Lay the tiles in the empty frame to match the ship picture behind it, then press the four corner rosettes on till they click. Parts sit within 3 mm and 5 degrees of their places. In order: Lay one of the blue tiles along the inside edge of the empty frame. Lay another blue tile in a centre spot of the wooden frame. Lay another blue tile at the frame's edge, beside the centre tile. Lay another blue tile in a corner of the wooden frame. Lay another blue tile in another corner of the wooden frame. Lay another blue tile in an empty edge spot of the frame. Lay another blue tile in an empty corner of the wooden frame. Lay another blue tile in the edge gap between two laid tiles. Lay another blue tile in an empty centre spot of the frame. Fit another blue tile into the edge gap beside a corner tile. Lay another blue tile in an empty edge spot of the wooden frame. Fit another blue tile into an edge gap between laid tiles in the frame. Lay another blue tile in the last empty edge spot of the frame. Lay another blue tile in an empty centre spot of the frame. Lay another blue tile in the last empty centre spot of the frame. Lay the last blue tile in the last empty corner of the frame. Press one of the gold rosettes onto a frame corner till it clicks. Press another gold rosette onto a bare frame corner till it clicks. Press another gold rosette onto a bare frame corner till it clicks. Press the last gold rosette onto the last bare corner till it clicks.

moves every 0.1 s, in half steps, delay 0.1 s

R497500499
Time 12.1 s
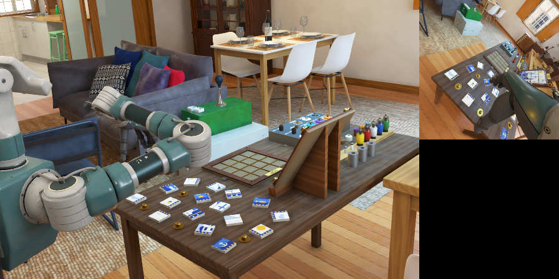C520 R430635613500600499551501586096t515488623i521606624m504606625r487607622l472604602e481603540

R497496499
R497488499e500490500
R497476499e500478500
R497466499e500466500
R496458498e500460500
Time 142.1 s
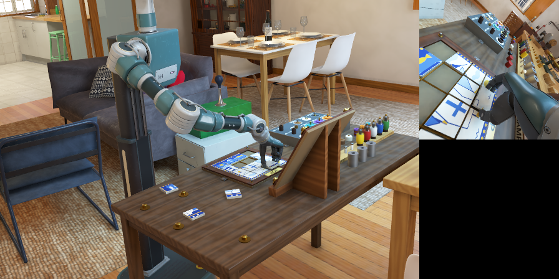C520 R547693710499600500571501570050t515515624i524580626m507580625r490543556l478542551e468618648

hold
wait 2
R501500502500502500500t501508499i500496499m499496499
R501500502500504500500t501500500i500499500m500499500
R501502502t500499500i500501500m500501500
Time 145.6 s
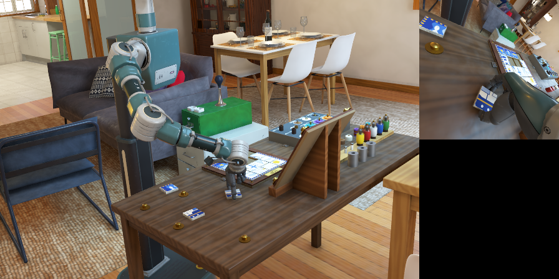C520 R507698660499600500490500599054t515513625i523582626m507582625r490541565l479539559e441614627

Rt500506500i500499500m500498500r500500499
Rt501512499i500497500m500496499r500500497l501501498
Rt501516498i499494499m499494499l501501497
Rt501514498m499493499r500500497
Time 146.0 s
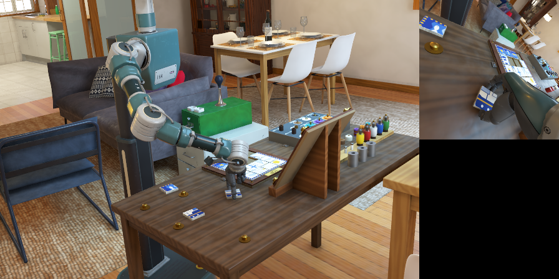C520 R507698660500600500490500599051t515515625i524581626m507581625r490540564l479539557e441614627

Rt501514498i499492499m499491499r500500497l501500498
Rr500500497l501500498
R498500501r500500497l500500498
R499482503500502500500
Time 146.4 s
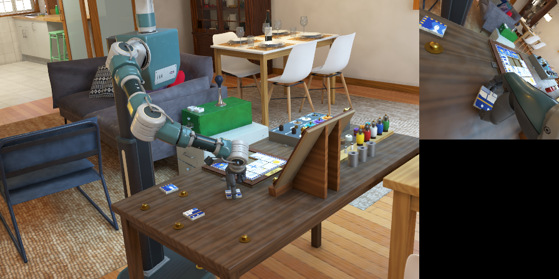C520 R507698660500600500490500599050t515515624i523580625m506581625r490540561l479539555e441614627

R500460507500506500500t500515498r500500497l500500498e492476484
R507440524500524500500
R511438545498544501500
R516458566500562500500m500492498r499501498l500501498
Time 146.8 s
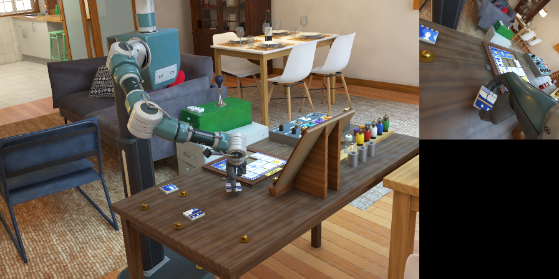C520 R507690662499600500500500600050t515515625i523580625m506580626r491540558l479540553e439611624

R520480576499572498500
R519498579500576500500e487498495
R520498576500572500500r500502499l500501499e496504501
R519498574502570499500e489532512
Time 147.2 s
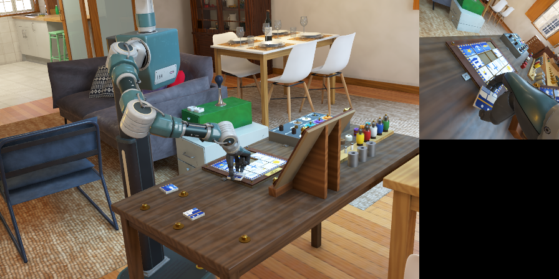C520 R511687676499600499547501588050t515515625i523580625m506580625r490541557l478541551e434609622

R516500574502568499500e485558527
R519500574502572499500e486576541
R521500578500576500500
R523500581499580498500
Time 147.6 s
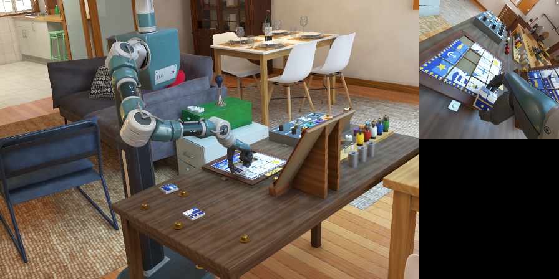C520 R515687691499600500582501557050t515515625i523580625m506580625r490543556l478541551e433618626

R523500581499580498500
R522500579499580498500
R522502579498582501500
R522502579498582501500e542570633
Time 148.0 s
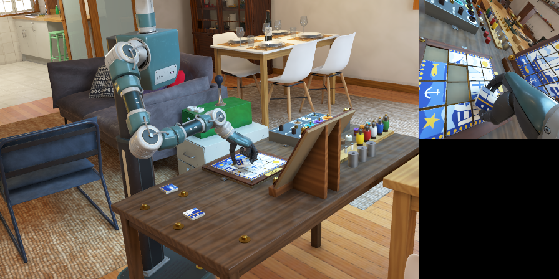C520 R520686709500600501600500499050t515515625i523580625m506580625r490543556l478541551e436642650

R521504582498580501500e546554640
R520502580497578499500e547538645
R516504578498576501500e553520636
R515508569498568501500e564498606
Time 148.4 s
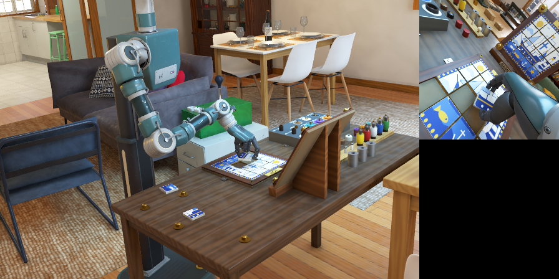C520 R524686722500600501588500453050t515515625i523580625m506580625r490543556l478541551e442649671

R512518557497554502500e566482573
R510524539498538501500e556478544
R505528521500520500500e536482514
R500524507e521488495
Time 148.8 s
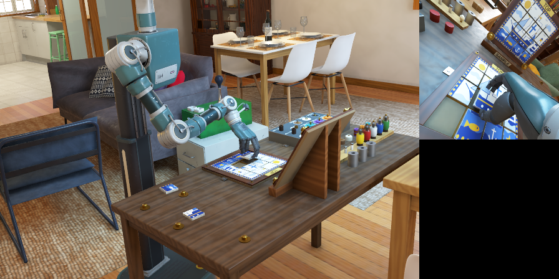C520 R527690732500600500567500426050t515515625i523580625m506580625r490543556l478541551e454647687

R497514499
hold
hold
hold
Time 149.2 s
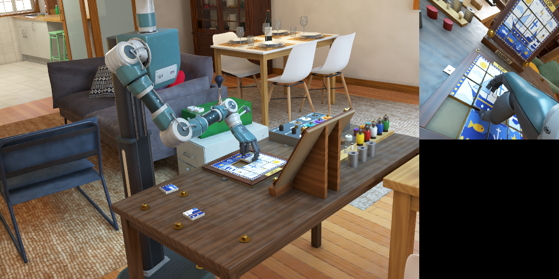C520 R527693732500600500567500426050t515515625i523580625m506580625r490543556l478541551e456646687

Rt499508499i500496500m500496499
R497500499t500501500i500499500m500499500
R497502499t500499500i500501500m500501500
Rt500499500i500502500m500501500
R498498501t500498500i500503500m500502500
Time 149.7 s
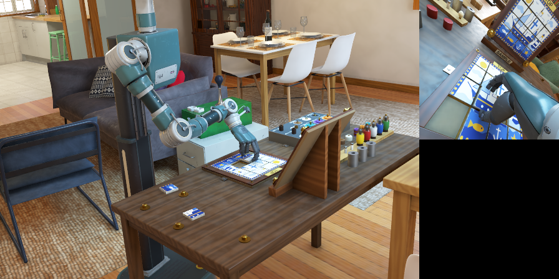C520 R527693732500600500567500426053t515513625i523581625m506582625r490543556l478541551e456646687

R499492498t500498500i500503500m500503500
R492476488t500491500i500507500m500508500r500498502l500499502
R484462472m500506500r500498506l501498505e502492460
R465466434r500500505l500499504e484494426
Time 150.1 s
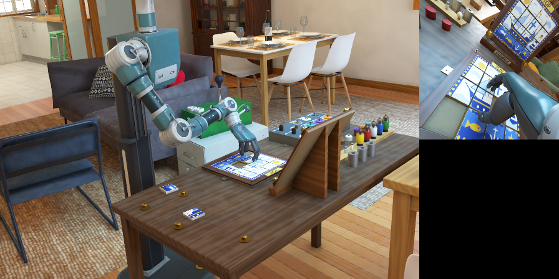C520 R525689730500600500567500426067t515506625i523588625m506588625r490541558l478540553e456646683

R448480398498502501500m500501500r500499503l501498503e456498399
R433494376r500500502l500499504e430500388
R431498373500502500500r500500502e420492388
R432500374500502500500r500500502l500501503e413484389
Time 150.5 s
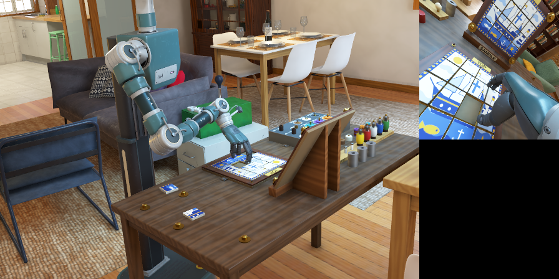C520 R515687711499600500566500425070t515504625i523589625m506589625r490541562l478538557e449645668

R432500374r500500502l501500502e408474396
R433498376500502500500r500500502l501500501e404464401
R432498374500504500500r500500502e399454407
R433500376e399444414
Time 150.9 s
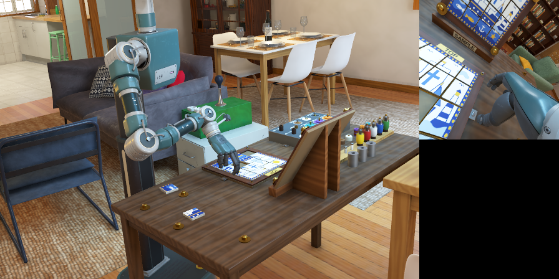C520 R502687685500600500565500424070t515504625i523589625m506589625r490541565l479539559e430641646

R435500375498502501500e397434422
R435498375498502501500e396424432
R432498374e398416441
R431498376500502500500e399410450
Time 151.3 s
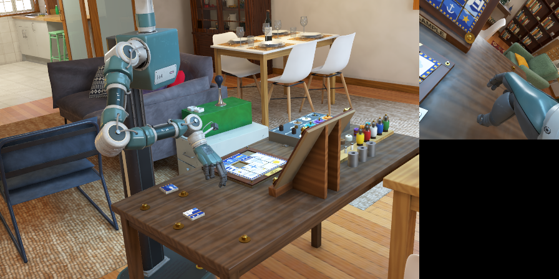C520 R489686659499600500564501423070t515504625i523589625m506589625r490541565l479539559e409628631

R433498376500502500500e407410462
R439502384e420416474
R445508397498502501500e436428483
R459518424
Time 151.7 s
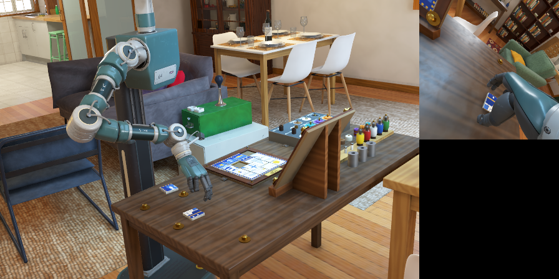C520 R476687635499600501563501422070t515504625i523589625m506589625r490541565l479539559e391611622

R474524450500502500500
R487518477
hold
R499500503
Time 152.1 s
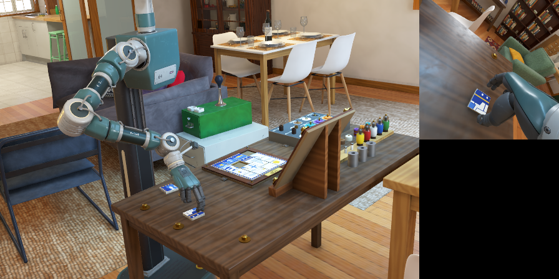C520 R471691625499600501562501422070t515504625i523589625m506589625r490541565l479539559e385604622

hold
hold
hold
R501522504t500502500i500497500m500497500
R503544505t500508500i500491500m500492500
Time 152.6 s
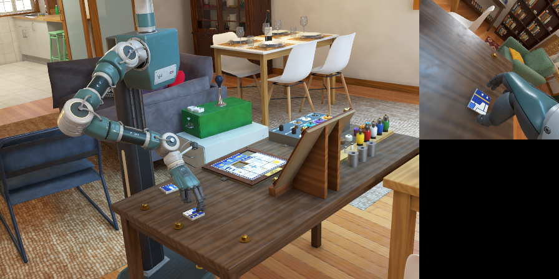C520 R471691626499600501562501422070t515504625i523589625m506589625r490541565l479539559e385605622

R502546506t500511500i500489500m500489500
R502528503t500503500i500499500m500499500
Rt501508499i500497500m500496499r500500499l500501498
Rt501500500i500499500m500498500r500500501l500501500
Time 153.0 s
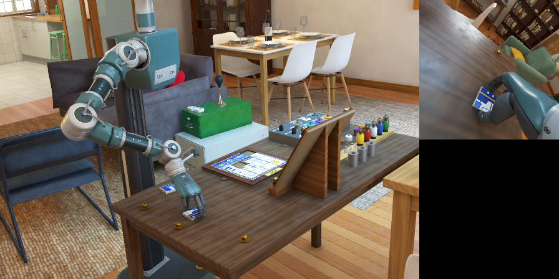C520 R472698626499600501562501422054t515512625i523581625m506581626r490541565l479539559e387609623

Rt500506500i500495500m500495500r500500499l500500499
Rt500510499i500492499m500493499r500500497l500500498
Rt500514498m500493498
Rt500515498i500492499m500492498r500500497l501501497
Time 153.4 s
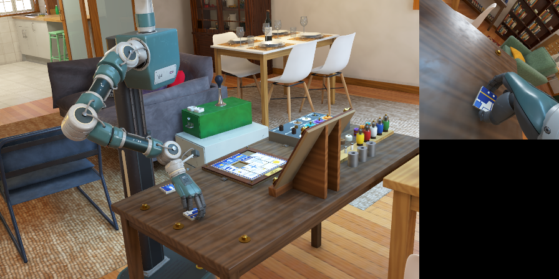C520 R472699626499600500562501422052t515513625i524580625m506579625r490541564l479539558e387609623

Rm500492499r500500497
R499500503l501501498
Rt501515498r500500497l500500498
R499490503
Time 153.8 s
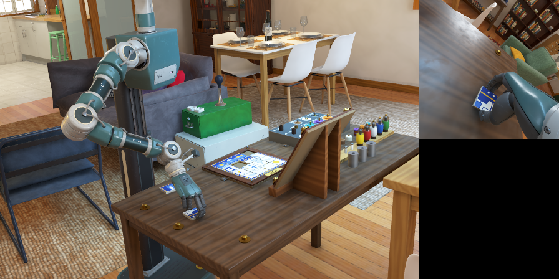C520 R472699626499600500562501422050t515513624i524579625m506579625r490541561l479540555e387609623

R499468503r500501497l500500498
R506446513499488498500
R515436536500468500500
R525446558500448500500r499501499l500501499
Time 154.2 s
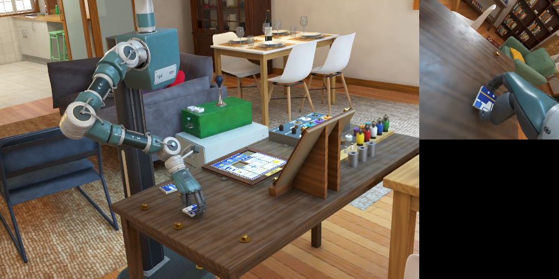C520 R472693627499600500564501423050t515514624i524579625m506579625r490541558l479540553e386607622

R533468570500434500500
R535490577500426500500e513490491
R536500579500422500500r500501499l500501499e524494489
R536500582500422500500
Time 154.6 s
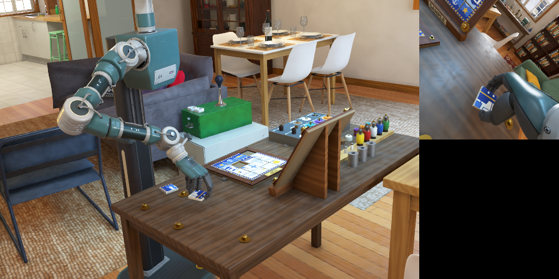C520 R478686639499600500590501456050t515514624i524579625m506579625r490542557l478541552e386603621

R536500582500422500500
R536498582500422500500
R536500579500422500500
R536500579500424500500
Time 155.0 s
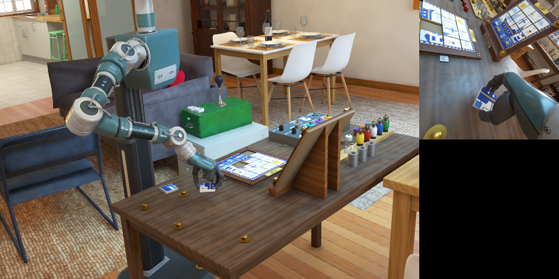C520 R486687657499600500599501515050t515514624i524579625m506579625r490543556l478542551e398603617

R536500582502422499500e600476481
R536498582502422499500
R536498579500422500500
R535500580498424501500
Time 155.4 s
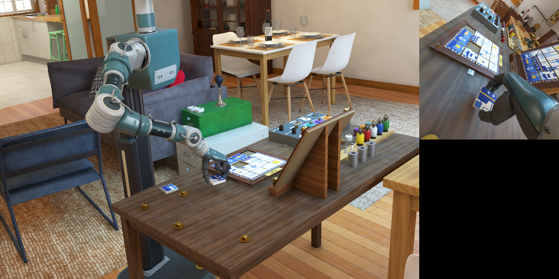C520 R492687671500600500581500558050t515514624i524579625m506579625r490543556l478542551e414600615

R535500580498422501500
R534500583500422500500
R534498583501422502500
R533498584501422502500
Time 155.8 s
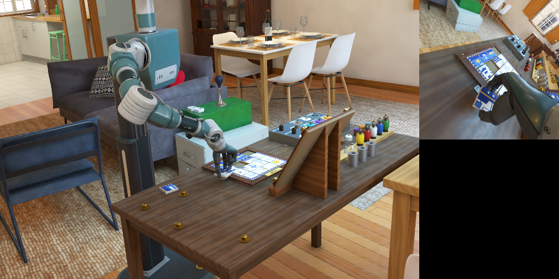C520 R500687686499600499540501592050t515514624i524579625m506579625r490543556l478542551e439597618

R534498583503422501500
R534500583502422499500
R534500583500424500500e600522584
R535500580500426500500e600514594
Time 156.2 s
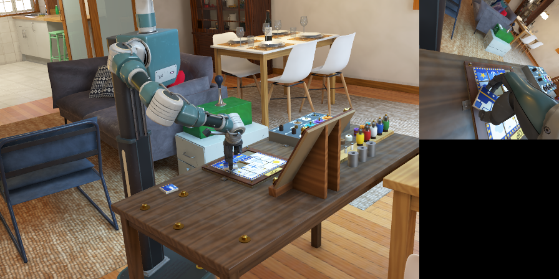C520 R507687704499600500480500598050t515514624i524579625m506579625r490543556l478542551e463605635

R534500576500428500500
R528506566500436500500
R521516553499448498500t502515498i499492499m500492498
R515526536499466498500
